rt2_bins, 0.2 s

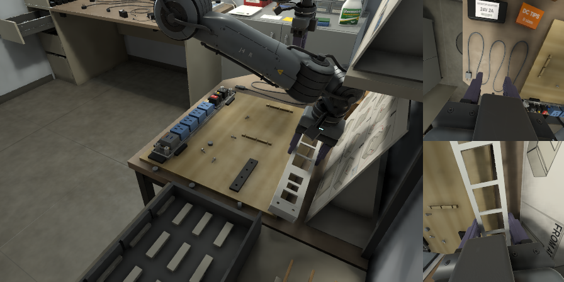R 465 -117 46, -20 1 -98, 98 7 -20, 60. L 302 298 143, 0 0 -100, 0 -100 0, 47. Base. Camera 546 -700 531, -41 66 -63, 86 51 -3

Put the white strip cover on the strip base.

0 113 130 142 127 121 115 120 128 128 128 128 128 128 127 128 128 128
